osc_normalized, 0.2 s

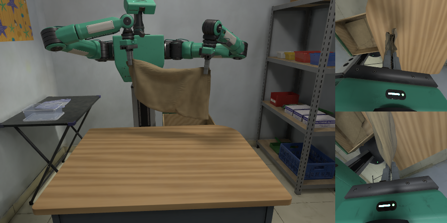R 385 -34 1205, 1 3 -100, 92 -40 -1, 5. L 518 351 1167, -7 -8 -99, 92 -40 -3, 4. Base. Camera 1657 87 1347, -95 6 -32, 6 100 -2

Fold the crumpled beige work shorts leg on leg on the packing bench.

[-0.016, 0.033, -0.064, -0.027, 0.005, 0.002, 1.00, 0.006, 0.041, 0.049, 0.046, -0.042, 0.033, 0.94, 0.000, 0.000, 0.000]
